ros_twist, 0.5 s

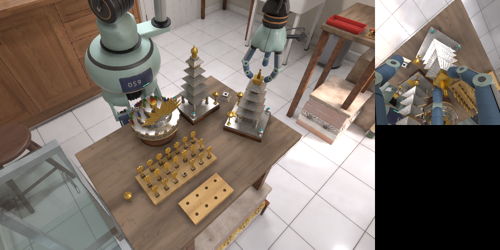R 466 274 218, 3 -6 -100, 54 -84 6, 68, tips 0 -70 147, 24 14 147, -24 14 147. Base. Camera 856 -201 655, -57 31 -76, 51 86 -3

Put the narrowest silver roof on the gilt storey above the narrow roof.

twist: {linear: {x: -0.092, y: 0.046, z: -0.024}, angular: {x: 0.04, y: 0.02, z: 0.00}}
gripper: {position: 0.068}
thumb: {thumb_x: 0.000, thumb_y: 0.000, thumb_z: 0.000}
index: {index_x: 0.000, index_y: 0.000, index_z: 0.000}
middle: {middle_x: 0.000, middle_y: 0.000, middle_z: 0.000}
cmd_vel: {linear: {x: 0.000, y: 0.000}, angular: {z: 0.000}}
